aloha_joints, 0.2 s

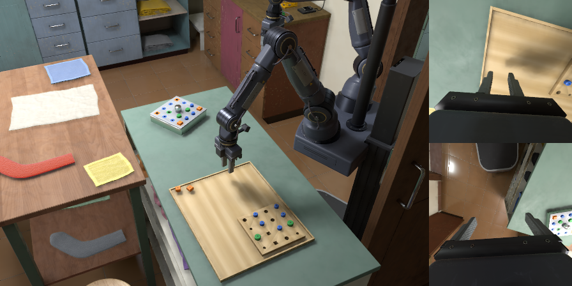R joints -33 32 5 75 -19 86 41, 446 -1 309, 0 0 -100, 0 100 0, 110. L joints 24 20 -50 105 13 43 -1, 215 562 81, 1 0 -100, -97 23 -1, 33. Torso joints 562. Base. Camera -536 1451 1157, 52 -57 -64, -74 -67 -1
[0.421, 0.352, -0.872, 1.838, 0.230, 0.748, -0.022, 0.30, -0.577, 0.560, 0.092, 1.312, -0.324, 1.499, 0.721, 1.00, 0.562, 0.000, 0.000, 0.000]

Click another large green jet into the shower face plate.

[0.607, 0.346, -0.833, 1.798, 0.273, 0.776, -0.235, 0.30, -0.577, 0.560, 0.092, 1.312, -0.324, 1.499, 0.721, 1.00, 0.562, 0.000, 0.000, 0.000]
